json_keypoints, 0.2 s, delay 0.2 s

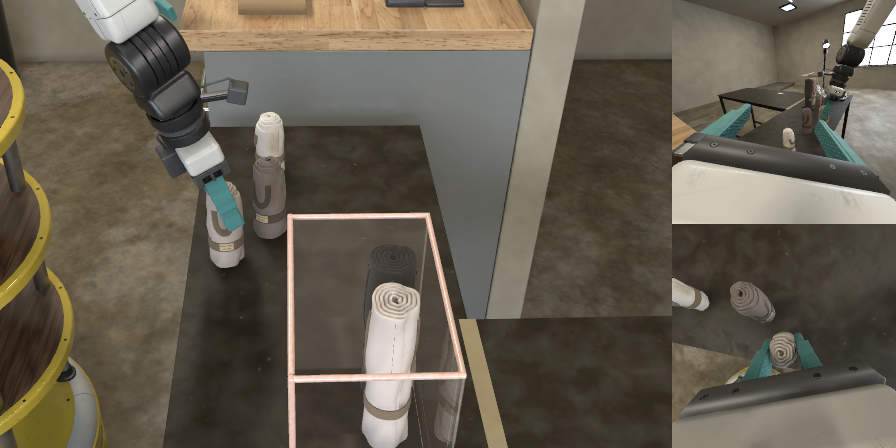R 603 -163 81, 29 13 -95, 40 -92 0, 37. L 547 220 238, 59 -81 -7, -78 -55 -29, 110. Camera 694 -1105 770, 5 80 -60, 100 -5 2
{"right": {"points": [568.5, -178.1, 195.3, 591.4, -136.6, 81.4, 614.3, -188.8, 81.3]}, "left": {"points": [476.8, 316.8, 246.4, 496.4, 184.6, 218.8, 598.3, 255.7, 257.0]}}

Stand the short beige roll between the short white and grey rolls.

{"right": {"points": [567.5, -176.0, 202.4, 591.8, -137.5, 88.6, 612.0, -183.8, 88.4]}, "left": {"points": [476.9, 317.0, 246.3, 496.6, 184.8, 218.6, 598.4, 255.8, 257.0]}}
